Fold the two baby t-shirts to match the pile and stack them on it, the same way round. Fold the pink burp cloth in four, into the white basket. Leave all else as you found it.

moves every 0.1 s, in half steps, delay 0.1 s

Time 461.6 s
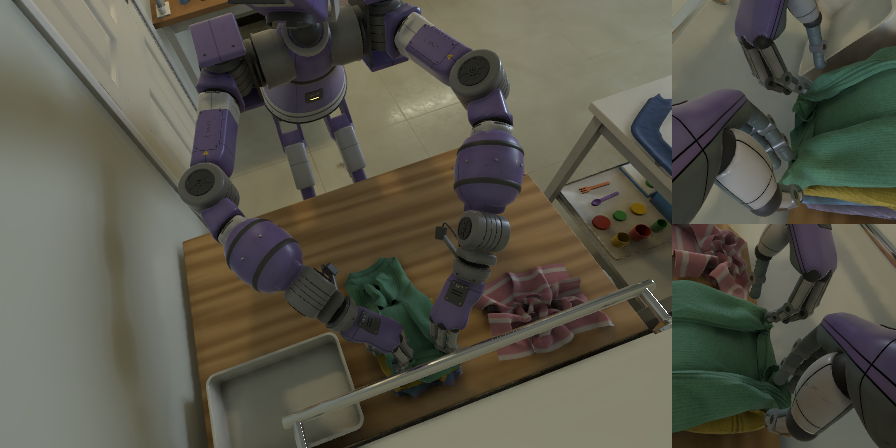C559 R502689287511594467596481480026t515526624i521567626m504568625r488568621e419642355 L533689296511594468562519576026t515473624i521433625m504432625r488432621e554626398

R494474513500502500500i500501500m500501500r500501500 L497474516500498500500m500499500r500499500
R493478515500504500500 L498476514499496502500
R493482515501504498500 L498482514499496502500
R495484511 L498486512
R496490507 L497490510500498500500
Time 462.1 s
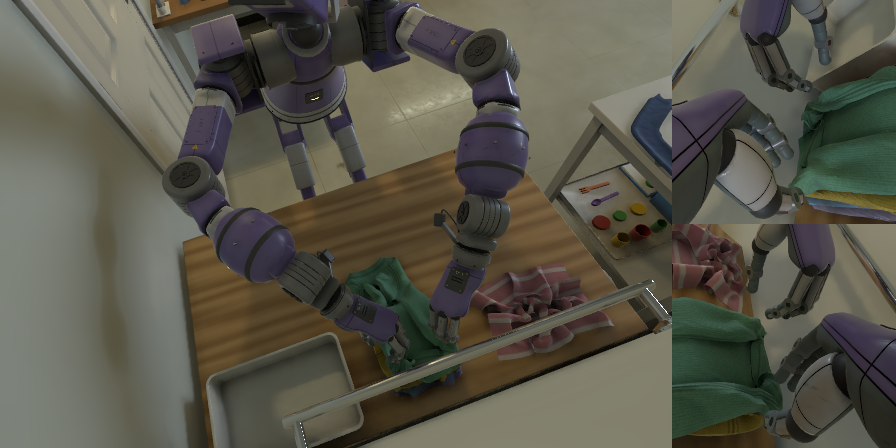C559 R500683290511594467595481477029t515525624i521569626m504569625r488570621e413637355 L532683299511594467560520577030t515475624i521431625m504431625r488431621e556618401

hold
hold
L500500500
R502500501
Rt500499500 Lr500499500
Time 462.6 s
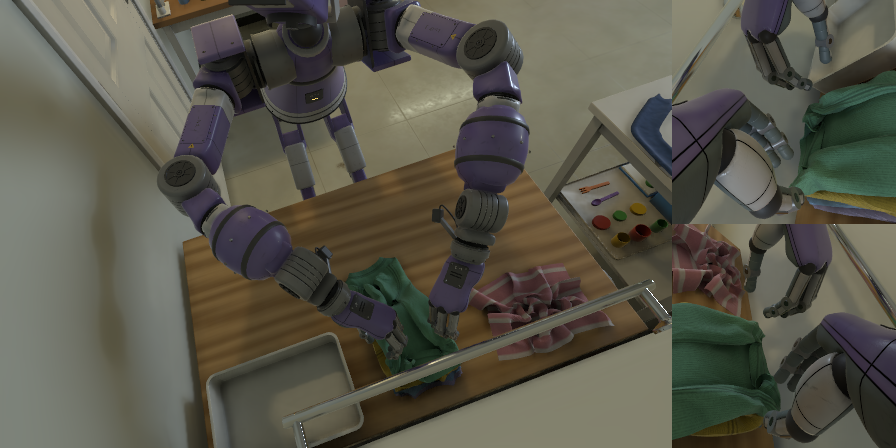C559 R499681291511594468595481476029t515525624i521569626m504569625r488570621e412636355 L532681300511594467559520578030t515475624i521431625m504431625r488431621e556615402

R500498500501502498500 L500498500499498504500
R498498499i500501500m500501500r500501500 L501498502495496509500t500501500i500499500m500499500
R495498503503504497500 L500498506492494512500
R496496505504506495500t500498500i500502500m500502500r500502500 L501496511491492516500t500502500i500498500m500499500r500499500
R493496508504506493500i500501500m500501500r500501500 L497496516490488520500i500499500m500499500
